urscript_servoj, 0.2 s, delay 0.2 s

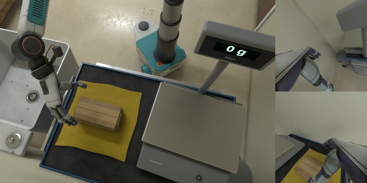R joints 8 95 -26 58 147 -42 -8, 444 -708 180, 35 47 -81, 79 -61 -1, 93, tips 15 -16 118, 21 109 116, 4 111 120, -13 111 116, -28 111 91. L joints 100 13 -71 92 63 -102 72, 532 -57 359, 0 0 -100, -100 0 0, 93, tips 15 10 122, 21 -103 119, 4 -105 123, -13 -106 119, -28 -101 98. Torso joints 530. Camera 709 -619 786, -32 15 -94, 50 87 -4
servoj([0.1455, 1.6650, -0.4580, 1.0037, 2.5658, -0.7406, -0.1430]) # right
rq_move(0) # right
set_thumb([0.015, -0.016, 0.118]) # right
set_index([0.021, 0.109, 0.116]) # right
set_middle([0.004, 0.111, 0.120]) # right
set_ring([-0.013, 0.111, 0.116]) # right
set_little([-0.028, 0.111, 0.091]) # right
servoj([1.7538, 0.2282, -1.2352, 1.6086, 1.1042, -1.7845, 1.2507]) # left
rq_move(0) # left
set_thumb([0.015, 0.010, 0.122]) # left
set_index([0.021, -0.103, 0.119]) # left
set_middle([0.004, -0.105, 0.123]) # left
set_ring([-0.013, -0.106, 0.119]) # left
set_little([-0.028, -0.101, 0.098]) # left
set_torso([0.530])

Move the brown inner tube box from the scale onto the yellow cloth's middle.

servoj([0.2008, 1.6693, -0.4796, 0.9930, 2.5332, -0.7732, -0.1220]) # right
rq_move(1) # right
set_thumb([0.015, -0.015, 0.118]) # right
set_index([0.021, 0.110, 0.116]) # right
set_little([-0.028, 0.108, 0.094]) # right
servoj([1.7545, 0.2286, -1.2349, 1.6096, 1.1043, -1.7848, 1.2514]) # left
